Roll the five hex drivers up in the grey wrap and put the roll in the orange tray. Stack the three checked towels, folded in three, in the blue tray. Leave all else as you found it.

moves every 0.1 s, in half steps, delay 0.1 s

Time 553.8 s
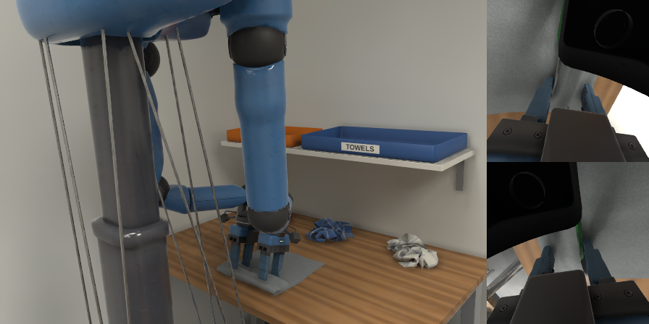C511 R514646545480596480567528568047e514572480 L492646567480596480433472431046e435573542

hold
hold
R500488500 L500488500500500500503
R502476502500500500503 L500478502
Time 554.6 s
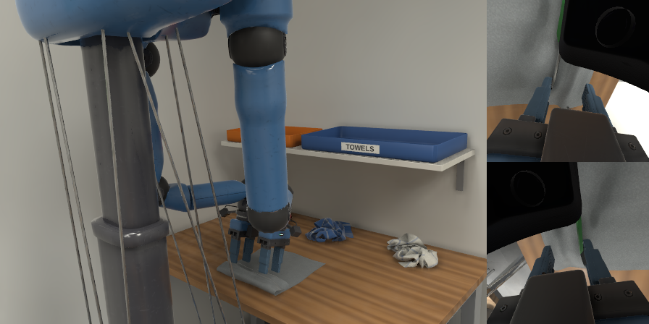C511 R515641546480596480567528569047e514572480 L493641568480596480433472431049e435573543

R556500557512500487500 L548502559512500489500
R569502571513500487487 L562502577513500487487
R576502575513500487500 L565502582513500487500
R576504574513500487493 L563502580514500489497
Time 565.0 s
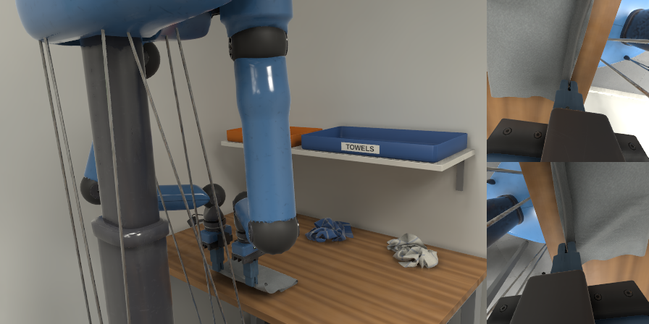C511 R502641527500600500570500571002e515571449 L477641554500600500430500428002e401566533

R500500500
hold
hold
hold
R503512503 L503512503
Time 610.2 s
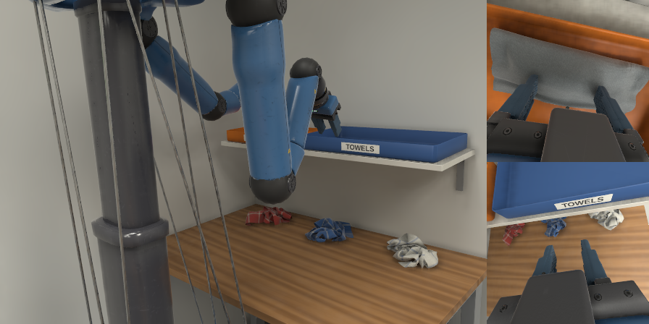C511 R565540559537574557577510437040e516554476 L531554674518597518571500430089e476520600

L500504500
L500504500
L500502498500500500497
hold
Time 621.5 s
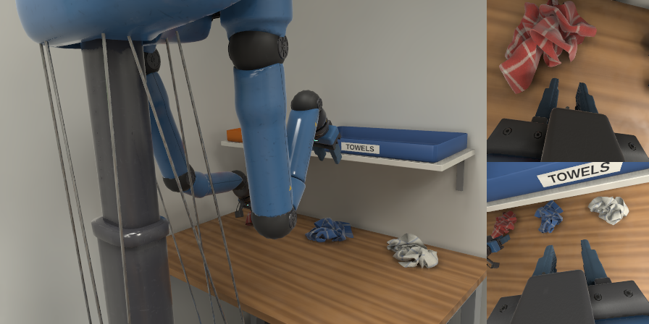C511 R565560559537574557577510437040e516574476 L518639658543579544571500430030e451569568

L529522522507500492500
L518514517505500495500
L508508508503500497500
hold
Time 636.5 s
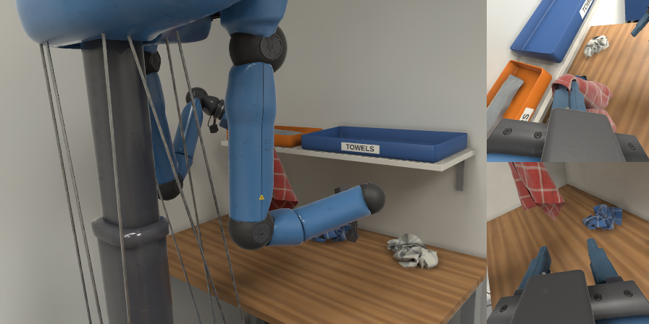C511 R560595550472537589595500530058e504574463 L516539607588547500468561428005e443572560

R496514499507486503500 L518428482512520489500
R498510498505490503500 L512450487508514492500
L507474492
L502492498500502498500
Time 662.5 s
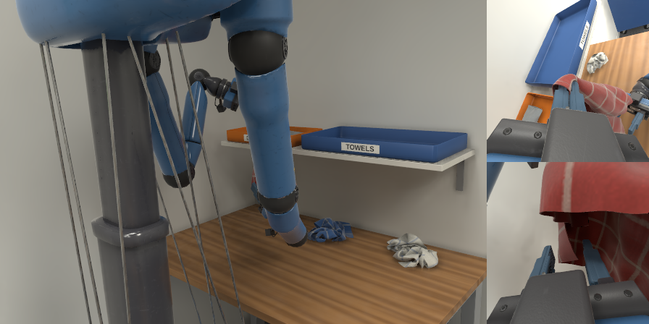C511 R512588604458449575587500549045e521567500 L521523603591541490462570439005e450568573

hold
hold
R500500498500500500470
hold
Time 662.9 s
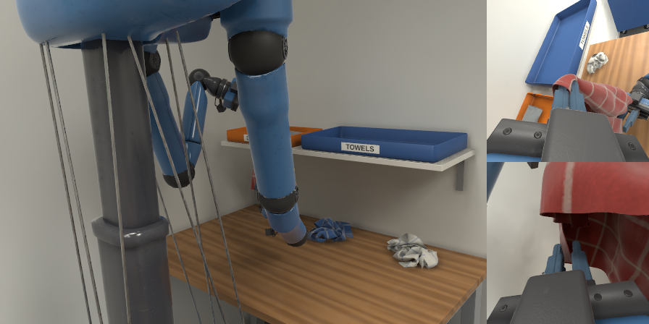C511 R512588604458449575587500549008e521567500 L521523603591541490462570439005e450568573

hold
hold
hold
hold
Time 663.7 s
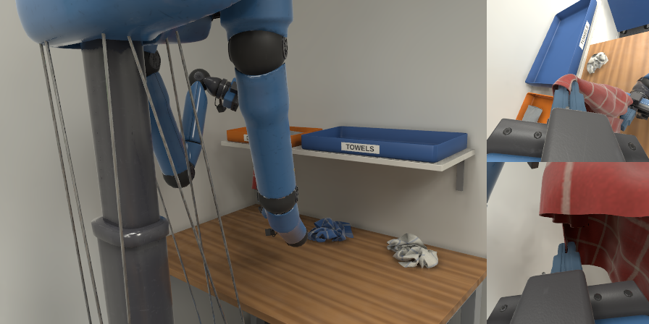C511 R512588604458449575587500549002e521567500 L521523603591541490462570439005e450568573

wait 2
R499502484495500495500 L500506498501498504500
R496502464489502488500 L498512498502498508500
R496502444486502483500 L497518495504496509500
R498500435483502479500 L496522493505494513500
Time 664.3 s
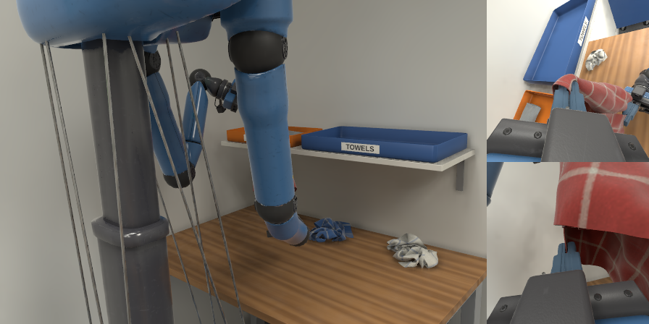C511 R512589599456456578587498548002e519571491 L520525603589544491460569440005e450568573

R503500438482504475500 L497524495505494513500
R512498450482504475500 L497526497503494514500
R522498462480504476500 L498528498503494514500
R528496469480504476500 L498528498503496514500
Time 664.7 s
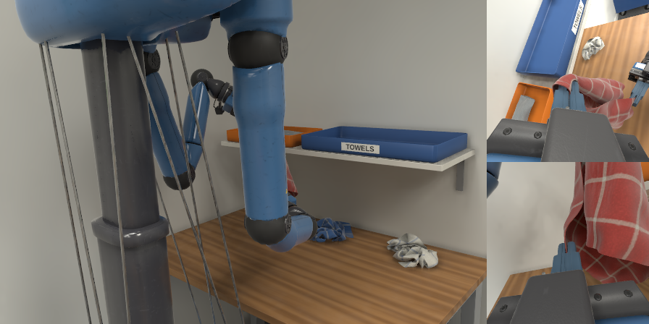C511 R513589586451477584587489547002e513574469 L520530602585553497456567440005e450568570

R528494471480504476500 L500526498503496512500
R527494472481504478500 L501526496505494511500
R527492472481504478500 L501526494505494513500
R529490473482504475500 L499526494503496514500
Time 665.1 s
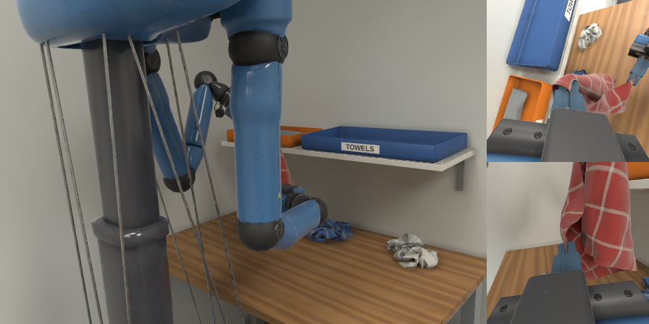C511 R520588579452499588586481547002e508574461 L520537602579561502452564440005e451569567

R529488473480504476500 L499526496503496512500
R529488473480504476500 L501528496503494512500
R529488473480504476500 L499528496505494511500
R531486473480504476500 L499528494505496511500
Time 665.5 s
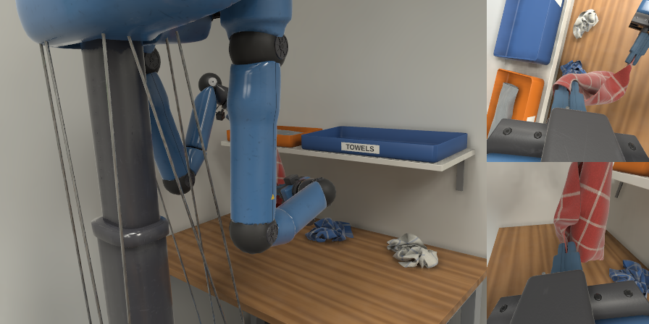C511 R526585573457521588583472548002e505573457 L520543601573568507449561440005e451570563

R532486470480504476500 L501530494503496512500
R532486470480502476500 L501530496503494514500
R535486472480502476500 L501530494503494514500
R537486473480504476500 L499532494505494511500
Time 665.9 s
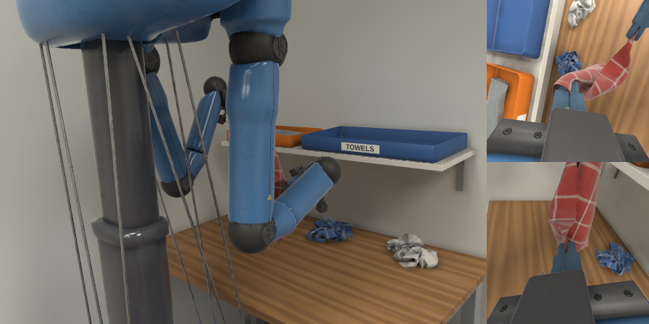C511 R534582566465542584579464551002e503573457 L520550599566575511445557439005e450571560

R540486475480504476500 L499532494505496511500
R542484476480504476500 L501532494503496514500
R545484480480504476500 L501534494503494514500
R549482481480504476500 L501536494505494511500
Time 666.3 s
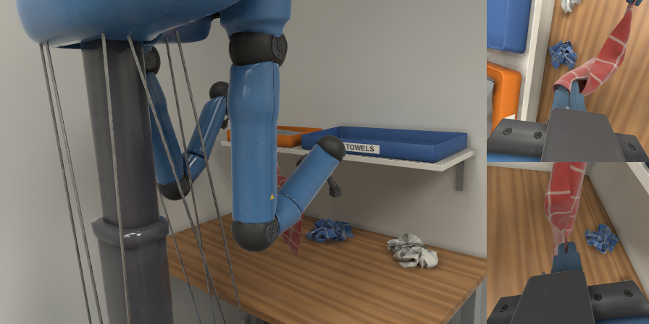C511 R543579560477560577573458554002e505574460 L520557598557580516442554439005e449572556

R551482481478504476500 L498536492505494511500
R551480481478504476500 L498536492503494514500
R551478483480504476500 L500536492503496514500
R552478485480504476500 L500536492503496512500
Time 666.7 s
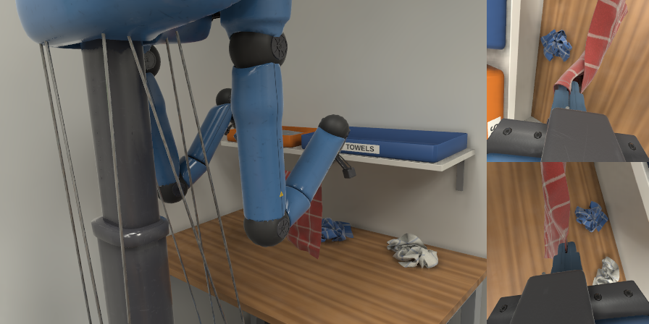C511 R554575556492574566567455559002e512574467 L520565596549585521440550438005e447573551

R544484486483502479500 L499528494502496510500
R531488491489502486500 L499520496501498506500
R515492495494502493500 L500510498503498503500
hold
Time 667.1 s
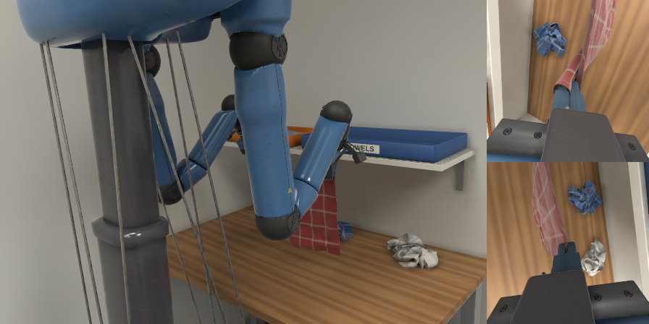C511 R563571554503582558562453563002e518574474 L520571595543587523438547437005e445573549

R502500498
hold
hold
hold
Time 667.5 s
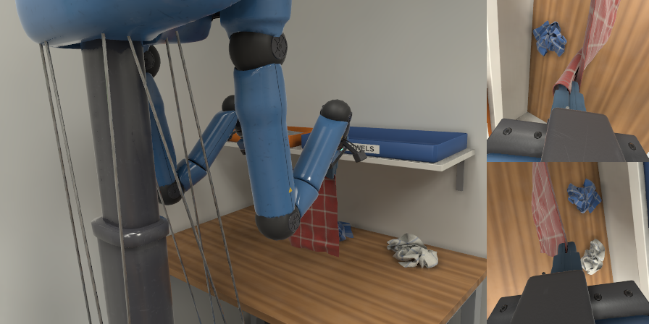C511 R563571553504582558562453563002e518574474 L520571595543587524438547437005e445573549

hold
hold
hold
hold
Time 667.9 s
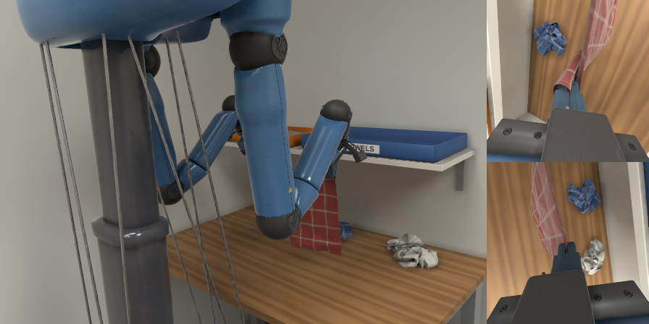C511 R563571553504582558562453563002e518574474 L520571595543587524438547437005e445573549

hold
hold
hold
hold
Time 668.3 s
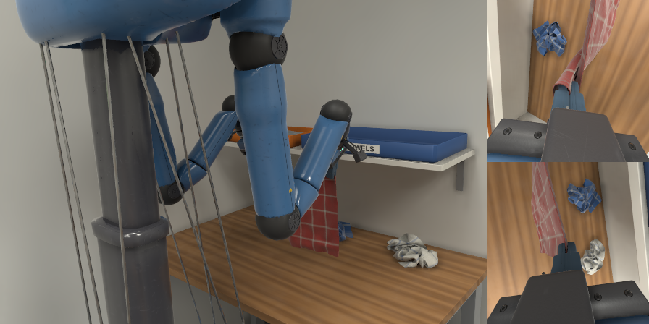C511 R563571553504582558562453563002e518574474 L520571595543587524438547437005e445573549

hold
hold
hold
hold
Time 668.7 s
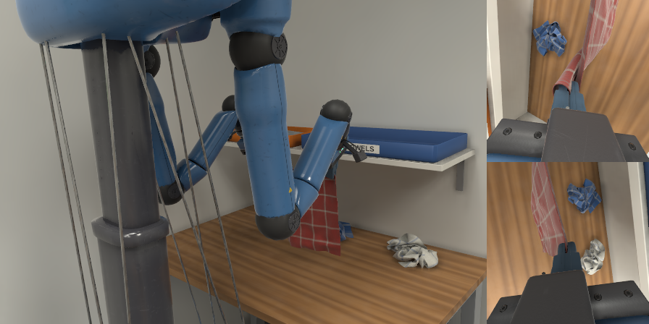C511 R563571553504582558562453563002e518574474 L520571595543587524438547437005e445573549

hold
hold
hold
hold
hold
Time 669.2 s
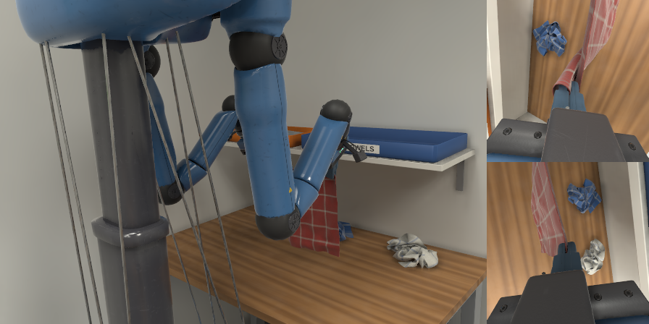C511 R563571553504582558562453563002e518574474 L520571595543587524438547437005e445573549

hold
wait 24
R502500498 L497500503481462490500
R503500495 L497500503463422480500
R503500495 L498500500456408475500
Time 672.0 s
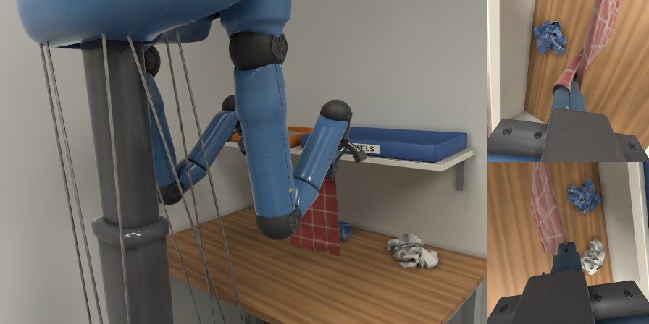C511 R563571553504582558562453563002e518574474 L520571595543587524448545428005e445573549

R503500495 L498498500456408475500
R503500497 L498498500456410475500
R503500497 L500498500456408475500
R503500497 L500500500456408475500
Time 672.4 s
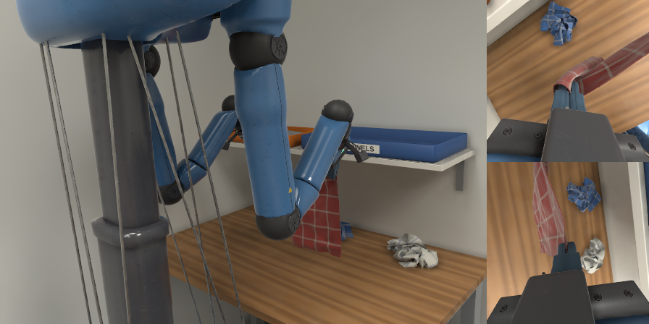C511 R564571552504582558562453563002e518574474 L520571595542587524517518403005e445573549

R502500498 L500500500456410475500
R502498498 L500498500456410475500
R503498495 L500498500456408475500
L500500500458408475500
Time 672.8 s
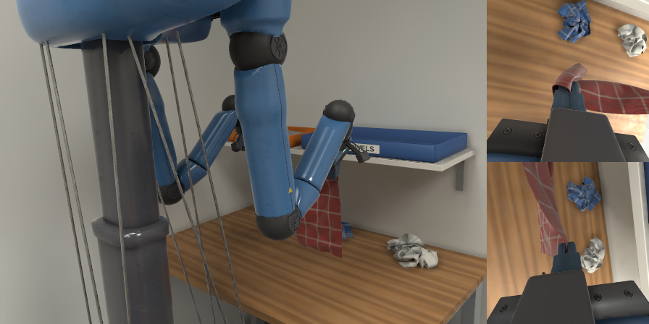C511 R564571552504582558562453563002e518574474 L520571595542588523575480437005e445573549

R502500498 L500500500460416476500
L500498498474448485500
hold
L500500500
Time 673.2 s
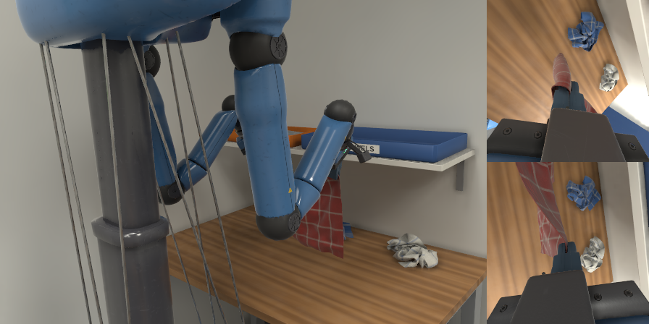C511 R565571551504582558562453563002e519574474 L520571595542588523590457496005e445573549

L500500500500500500500
hold
hold
hold
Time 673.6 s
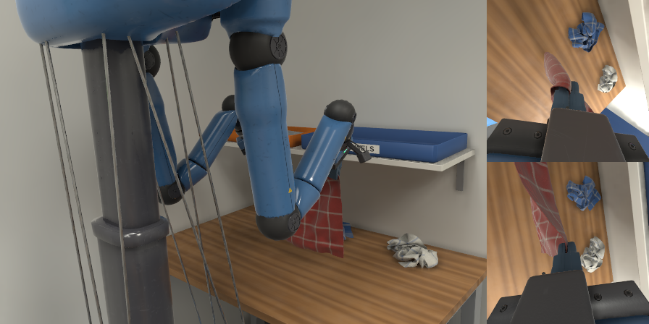C511 R565571551504582558562453563002e518574474 L520571595542588523590457498005e445573549

hold
hold
hold
hold
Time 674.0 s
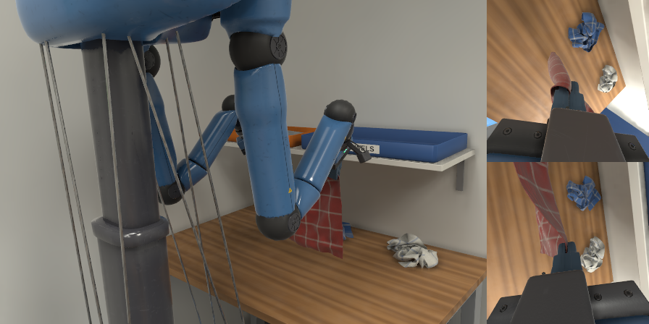C511 R565571551504582558562453563002e518574474 L520571595542588523590457497005e445573549

hold
hold
hold
hold
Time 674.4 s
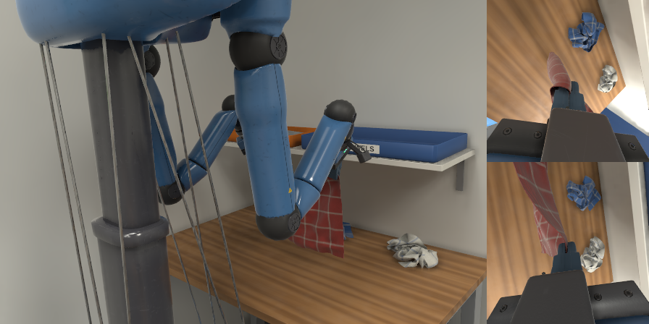C511 R565571551504582558562453563002e518574474 L520571595542588523590457497005e445573549

hold
hold
hold
hold
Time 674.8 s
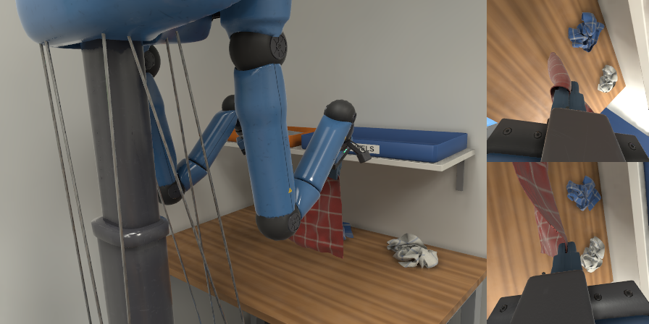C511 R565571551504582558562453563002e518574474 L520571595542588523590457497005e445573549

hold
hold
hold
hold
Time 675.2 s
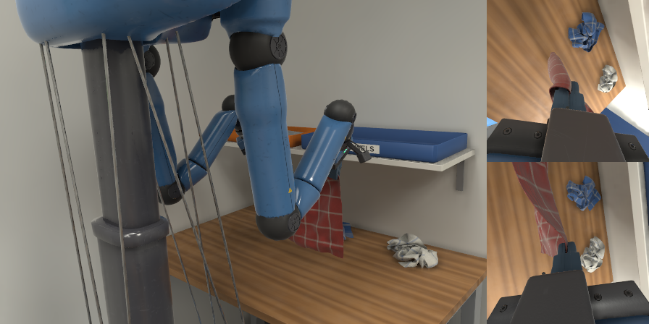C511 R565571551504582558562453563002e518574474 L520571595542588523590457497005e445573549

hold
hold
hold
hold
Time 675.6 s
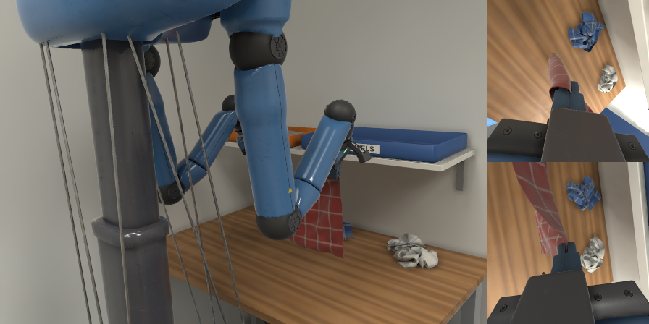C511 R565571551504582558562453563002e518574474 L520571595542588523590457497005e445573549

hold
hold
hold
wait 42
R502500498 L500500500498492498500
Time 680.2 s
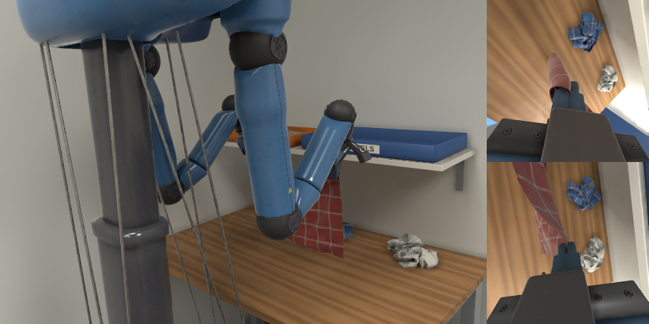C511 R565571551504582558562453563002e518574474 L520571595542588523590457497005e445573549

R507500494 L500500500481458488500
R510498490 L500500500462424478500
R512498487 L500498500456410475500
R513500487 L500498500456406475500
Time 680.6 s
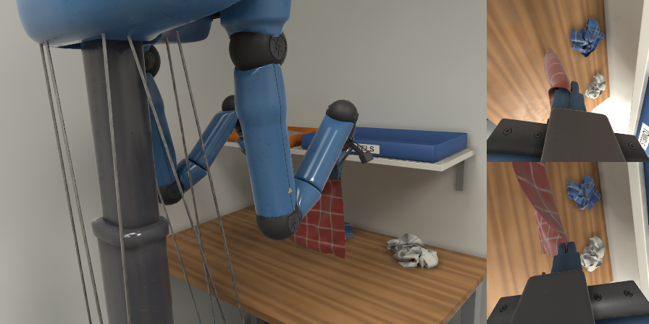C511 R566571550504582558562453563002e519574474 L520571595543587523582452531005e445573549

R513500487 L500500500456404475500
R512500487 L500500498453404473500
R512500487 L498500498453406473500
R512500489 L498500500458412476500
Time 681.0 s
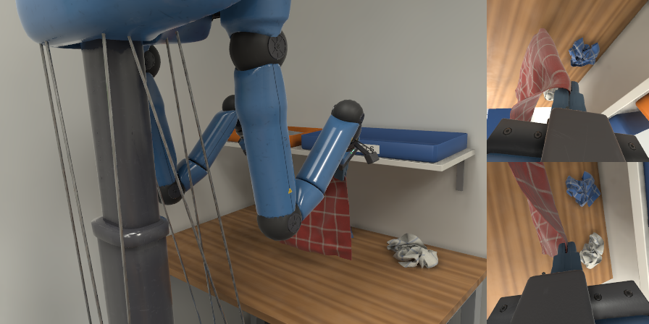C511 R569571547504582558562453563002e519574473 L520571595542588523526463589005e445573549

R507498494 L500498500474444485500
R502498498
L500500500
R500500500 L500500500500500500500
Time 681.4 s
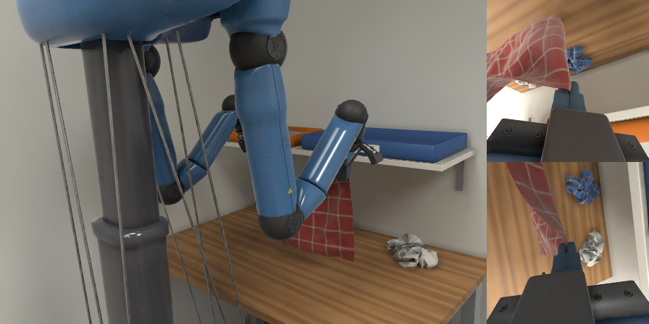C511 R571571546504582558562453563002e520574473 L520571595542588523483482597005e445573549

hold
hold
hold
hold
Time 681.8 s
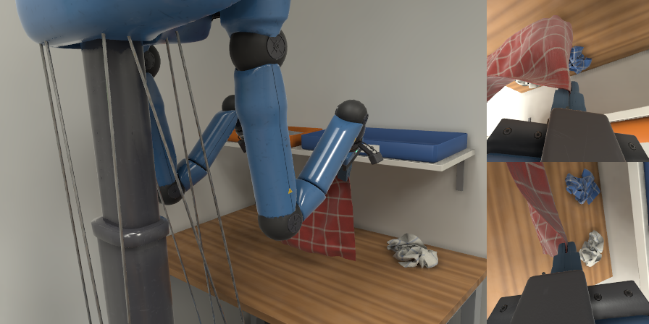C511 R571571546504582558562453563002e520574473 L520571595542588523483482597005e445573549

hold
hold
hold
hold
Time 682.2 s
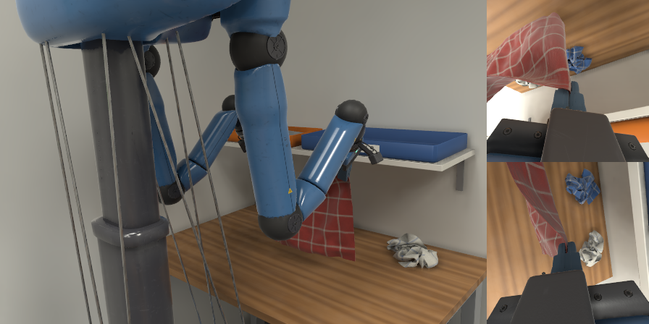C511 R571571546504582558562453563002e520574473 L520571595542588523483482597005e445573549

hold
hold
hold
hold
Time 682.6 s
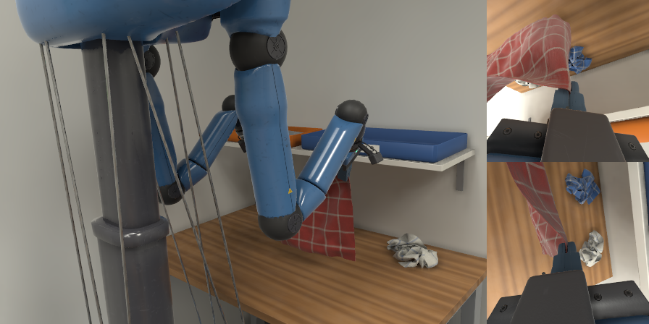C511 R571571546504582558562453563002e520574473 L520571595542588523483482597005e445573549

hold
hold
hold
hold
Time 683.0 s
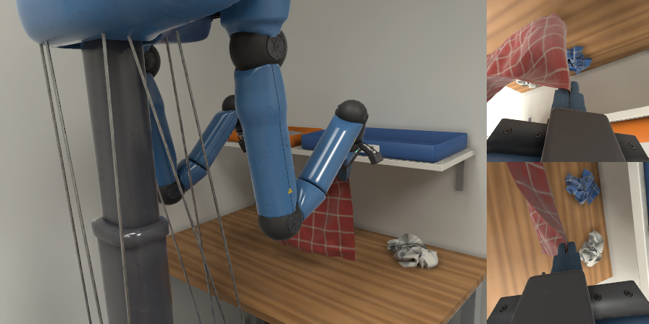C511 R571571546504582558562453563002e520574473 L520571595542588523483482597005e445573549

hold
hold
hold
hold
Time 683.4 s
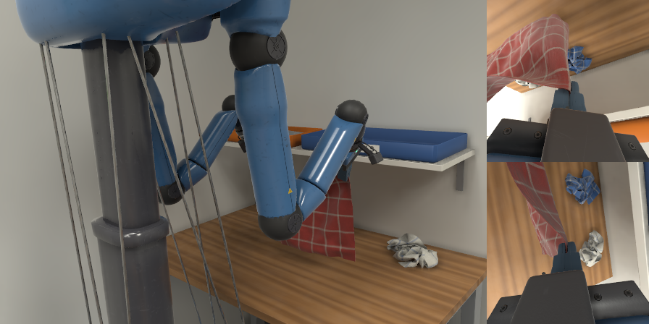C511 R571571546504582558562453563002e520574473 L520571595542588523483482597005e445573549

hold
hold
hold
hold
